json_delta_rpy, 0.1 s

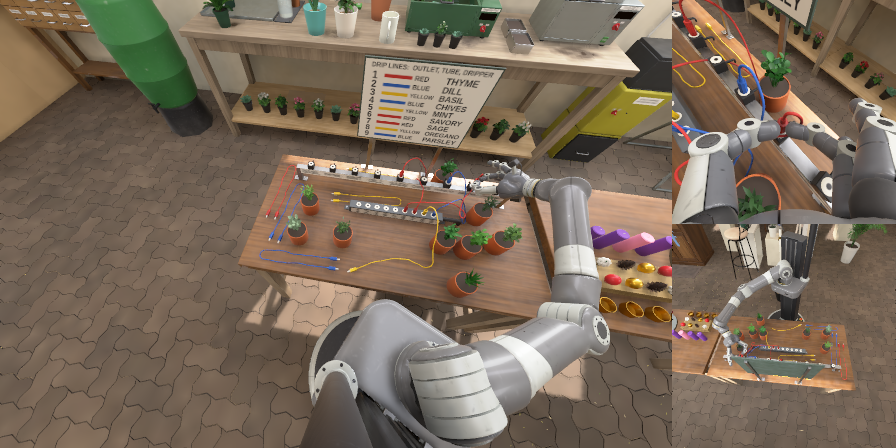R 818 64 145, 31 73 -61, 94 -33 8, 6, tips 0 -17 159, 30 94 177, 0 12 161, -30 94 177. Base. Head 35 61. Camera -6 194 857, 40 28 -87, 57 -82 0

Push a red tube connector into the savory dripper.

{"arm": {"position": {"x": 0.0, "y": -0.6, "z": -1.2}, "rotation": {"roll": 0.5, "pitch": 0.2, "yaw": 0.0}, "grip": 0.00}}
